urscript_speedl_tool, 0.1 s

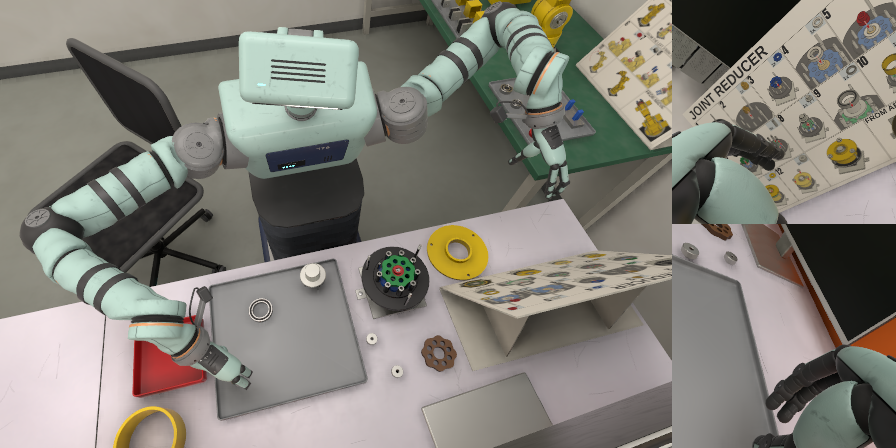R -185 742 110, 1 100 0, 81 -1 -58, 20, tips 12 23 105, 20 56 106, 5 55 106. L 399 589 455, 0 100 0, -56 0 83, 81, tips 13 10 103, 18 -89 104, 3 -90 105. Base. Camera 832, 0 86 50, 100 -1 0

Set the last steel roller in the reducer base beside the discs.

speedl(in_tool([-0.055, -0.008, 0.056, -0.01, -0.01, 0.18]), a=5) # right
rq_move(193) # right
set_thumb([0.000, 0.000, 0.000]) # right
set_index([0.000, 0.000, 0.000]) # right
set_middle([0.000, 0.000, 0.000]) # right
speedl(in_tool([0.000, 0.000, 0.000, 0.00, 0.00, 0.00]), a=5) # left
rq_move(0) # left
set_thumb([0.000, 0.000, 0.000]) # left
set_index([0.000, 0.000, 0.000]) # left
set_middle([0.000, 0.000, 0.000]) # left
set_base([0.000, 0.000, 0.00])
